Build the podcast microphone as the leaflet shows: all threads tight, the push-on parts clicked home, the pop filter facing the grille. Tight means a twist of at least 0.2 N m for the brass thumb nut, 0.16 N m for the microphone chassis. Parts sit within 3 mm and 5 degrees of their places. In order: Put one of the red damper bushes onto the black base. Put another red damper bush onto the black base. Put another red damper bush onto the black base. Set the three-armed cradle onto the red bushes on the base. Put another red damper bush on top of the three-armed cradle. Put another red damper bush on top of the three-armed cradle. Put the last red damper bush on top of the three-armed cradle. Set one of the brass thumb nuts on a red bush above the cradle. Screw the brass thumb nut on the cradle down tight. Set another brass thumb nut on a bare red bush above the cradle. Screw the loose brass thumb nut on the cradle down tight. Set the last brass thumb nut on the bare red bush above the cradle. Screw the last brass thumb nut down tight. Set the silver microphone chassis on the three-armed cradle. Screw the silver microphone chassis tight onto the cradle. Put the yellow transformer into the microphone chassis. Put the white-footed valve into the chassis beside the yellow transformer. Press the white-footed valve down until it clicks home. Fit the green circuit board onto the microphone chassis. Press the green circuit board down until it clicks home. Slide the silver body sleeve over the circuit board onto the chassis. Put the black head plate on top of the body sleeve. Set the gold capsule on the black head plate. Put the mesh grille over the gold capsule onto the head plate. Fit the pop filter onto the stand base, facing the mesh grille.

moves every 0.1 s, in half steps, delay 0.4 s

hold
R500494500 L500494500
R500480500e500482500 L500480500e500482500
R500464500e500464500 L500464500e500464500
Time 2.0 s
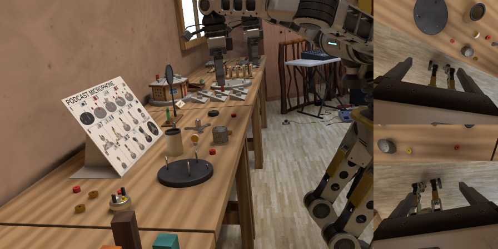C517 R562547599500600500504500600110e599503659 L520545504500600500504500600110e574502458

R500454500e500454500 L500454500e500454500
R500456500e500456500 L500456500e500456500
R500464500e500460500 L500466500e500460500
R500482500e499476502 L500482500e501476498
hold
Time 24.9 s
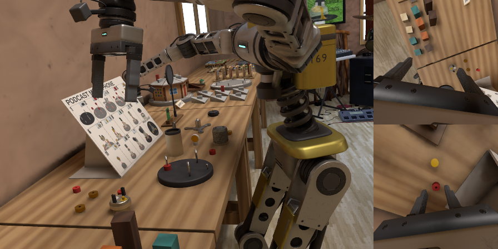C517 R433602625500600500543500410042e500522613 L461530412480596482432500573110e530493382

hold
hold
R500500500500500500472
hold
hold
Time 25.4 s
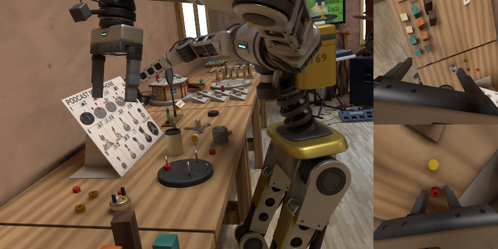C517 R433609625499600500543500410042e499526612 L461530412480596482432500573110e530493382

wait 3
R501474502500494500490
R505444506500486500500
R517422520501476498500
R530414532501468496500
R542412543502466494500
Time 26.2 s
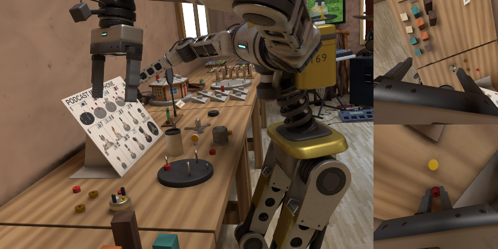C517 R433609625499600500543500410020e499526612 L461530412480596482432500573110e530493382

R548414549504468495500
R552416551504468495500
R551416538504468495500
R546420499503466497500
R538426457503466497500
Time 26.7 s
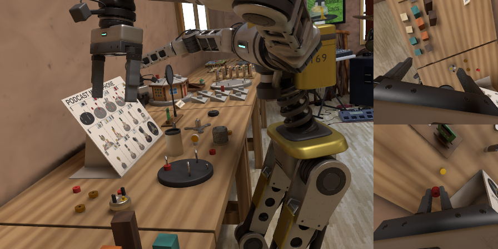C517 R439589631501600501562500422019e508518619 L461530412480596482432500573110e530493382

R524436424502468499500
R515448406501472498500e516486503
R507458396498476499500
R504464393498478499500
R501470390498480499500
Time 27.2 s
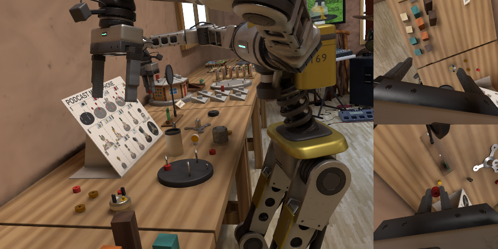C517 R451567634503600505583500445019e522514626 L461530412480596482432500573110e530493382

R499474389498482499500
R499476389496482499500
R496476391496482501500
R496478391498482501500e458464471
R494480390498484501500
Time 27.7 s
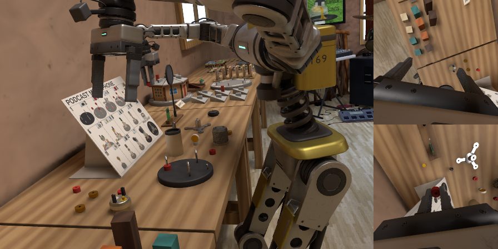C517 R454556607502600506594501465019e521510625 L461530412480596482432500573110e530493382

R494482390496484501500
R494484390496482499500
R494486390498482499500
R495490388498484501500
R495494388496484501500e451476440
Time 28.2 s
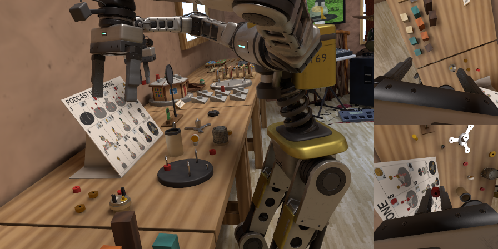C517 R453549578500600504598501481019e510502618 L461530412480596482432500573110e530493382

R494500390496482499500e453476434
R494506390498480499500
R494516390498480501500
R495528394496480501500
R495544403496480501500
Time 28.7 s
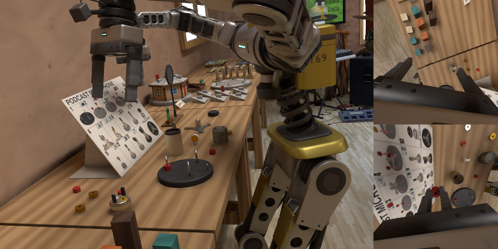C517 R452546548500600502600500497019e496496604 L461530412480596482432500573110e530493382

R497564418498480501500
R498578437498482499500e471532450
R498574464498488499500e482528470
R498560485498492501500
R499534496
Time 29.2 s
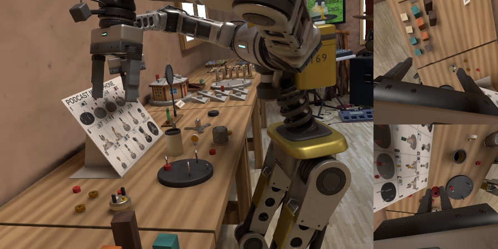C517 R450552519500600500599500515019e484495584 L461530412480596481432500573110e530493382

hold
hold
hold
B497500504
B489500516
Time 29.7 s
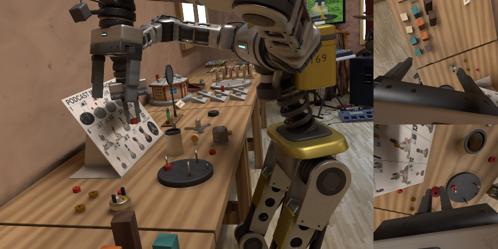C517 R450569510500600498597501526019e479502576 L461530412480596482432500573110e530493382

B477499533
R505498497 L507498498 B466499549
L507498498 B458498560
B454497566
B454497567
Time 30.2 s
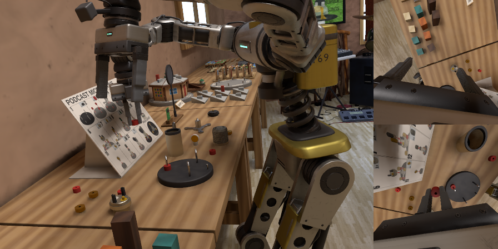C517 R452569507500600498596500528019e479502575 L466530409481596481430500571110e534493382

R500500500 L502498501 B457497563
L500500500 B464498554
B473499541
R498500501 B484500524
R497502503 L494502500
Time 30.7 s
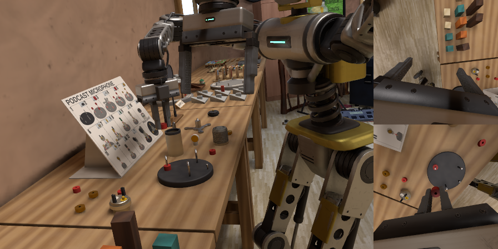C517 R477569485500600499587501550019e487502558 L514530393485596477415500553110e583493382

R495502503
R496502501
L500500500
hold
hold
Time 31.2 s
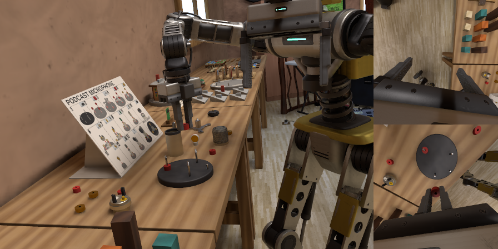C517 R490569478500600498581501558019e493502549 L536530390488596476410500544110e611493387

hold
R500508500500488500500
R500516500500476500500
R499524502500468500500
R498530501500466500500
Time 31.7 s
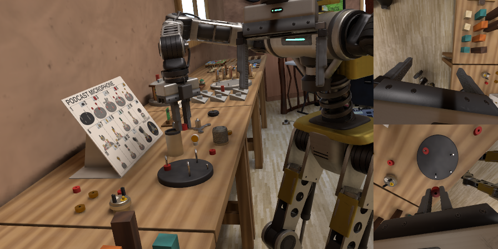C517 R489569478500600498581501558019e493502550 L535530390488596476410500544110e610493387

R498534501500464500500
R500534500500464500500
R499534502502464501500
R499534502502464501500
R499534502500464500500
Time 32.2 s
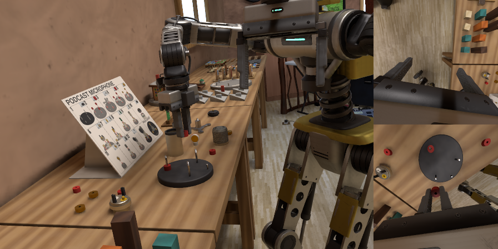C517 R489575478501600499565501576019e492506550 L535530390488596476410500544110e610493387

R499534502500464500500
R501534502500474500500
R500534500500484500500
R500522500
hold
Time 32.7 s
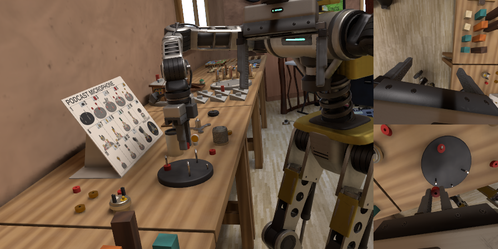C517 R489584478501600500535500594019e491511549 L535530390488596476410500544110e610493387

hold
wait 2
R500508500
R500516500
R500520500
R498520499
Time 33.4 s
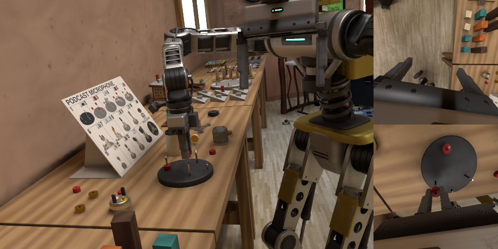C517 R489589479501600500525500597019e491515548 L535530390488596476410500544110e610493387

R501524498
R501524498
R500516500
hold
hold
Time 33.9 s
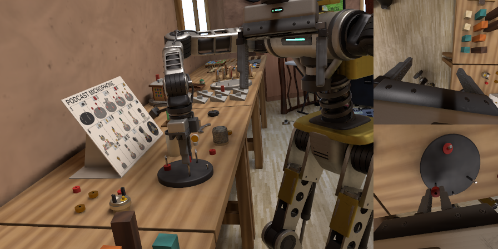C517 R489594479501600500525500597019e491517547 L535530390488596476410500544110e610493387

R497504503
hold
R500504500
R503504497
R500504500
R497504503
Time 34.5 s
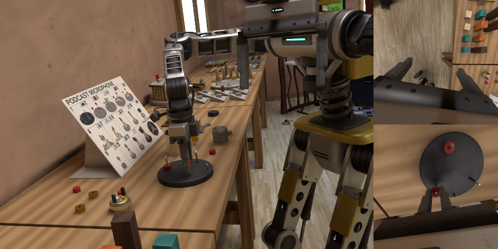C517 R489596478501600500525500597019e491518547 L535530390488596476410500544110e610493387

R499504504
R499506502
R500506500
hold
hold
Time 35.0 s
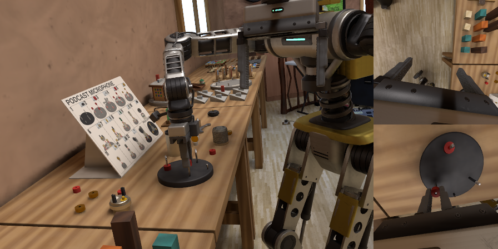C517 R489596478501600500525500597019e491518547 L535530390488596476410500544110e610493387

R504504499
Re501496498
R500504500
R495504503
R494504500
R497504497
R500504500
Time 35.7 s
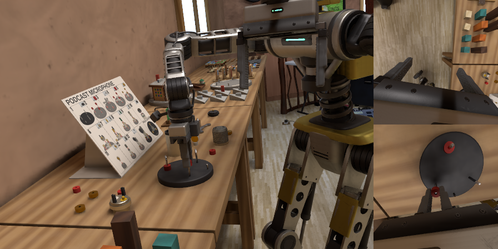C517 R489596478501600500525500597019e491518547 L535530390488596476410500544110e610493387

R503502503
R503504505
R499502504
R498500499
R500500494
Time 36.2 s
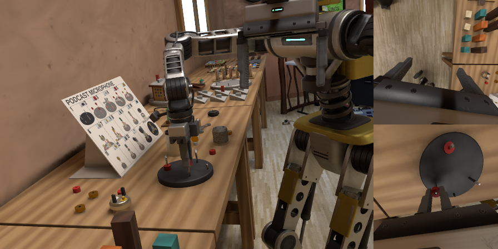C517 R489596478501600500525500597019e491518547 L535530390488596476410500544110e610493387

R501502496
R500502500
hold
hold
hold
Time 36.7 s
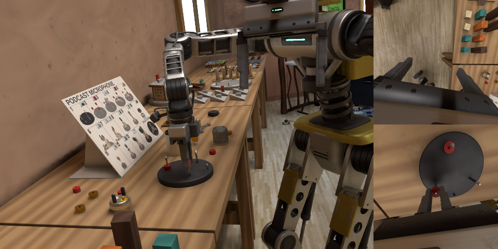C517 R489596478501600500525499597019e491518547 L535530390488596476410500544110e610493387

R500516500
R500530500
R500536500
R500532500
R500522500
hold
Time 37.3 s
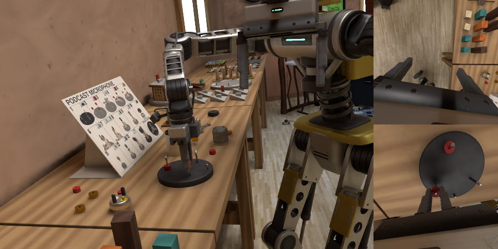C517 R489598478501600500525500597019e491519547 L535530390488596476410500544110e610493387

hold
hold
R500500500500500500512
hold
hold
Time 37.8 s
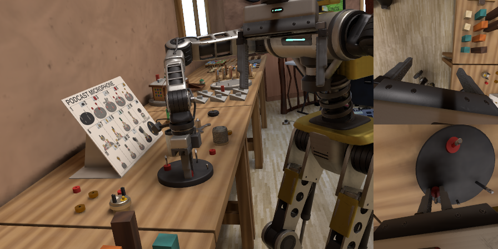C517 R489604478501600500525500597019e491523545 L535530390488596476410500544110e610493387

hold
R500488500
R500464500
R500446500
R500438500
R510436503
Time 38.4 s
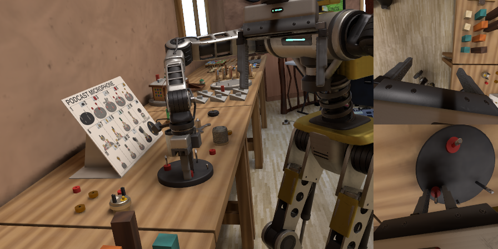C517 R489604478501600500525500597031e491523545 L535530390488596476410500544110e610493387

R524434509e502454513
R547442516e503456518
R572462523
R590482528500498500511
R595490532
